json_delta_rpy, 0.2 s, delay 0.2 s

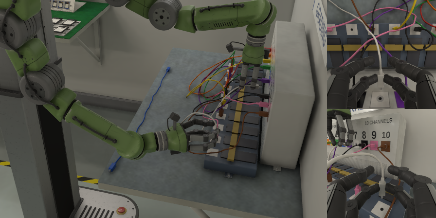R 538 -72 110, 87 49 1, 48 -87 6, 23, tips 19 -20 146, 18 19 147, -18 12 145, -18 -10 145. L 620 165 167, -1 0 -100, 3 100 0, 22, tips 19 19 146, 18 -19 146, -18 -12 146, -18 10 145. Base. Camera 611 -1024 816, -20 81 -55, 97 25 2

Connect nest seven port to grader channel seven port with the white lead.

{}
